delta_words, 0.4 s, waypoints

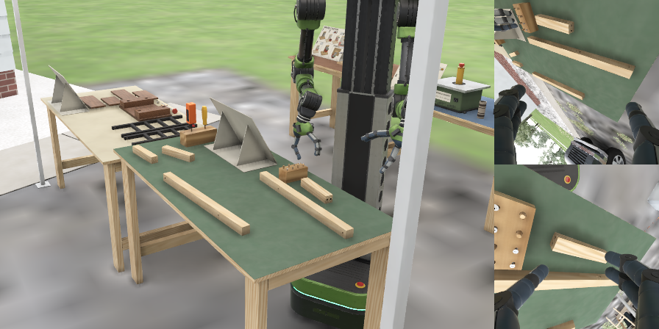R 271 869 2236, 20 89 -41, 81 -39 -45, 74, tips 0 -46 146, 12 45 147, -12 45 147. L 469 718 1854, -68 70 22, 30 54 -79, 126, tips 0 75 145, 12 -74 147, -12 -74 147. Base. Camera 1815, 0 38 92, 100 0 0

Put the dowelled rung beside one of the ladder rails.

R right 20 down 30 near 60 tipaway 2 ccw 36 tipleft 15 close 21t500515498i500488499m500488499 L right 0 tipaway 0 B500500500
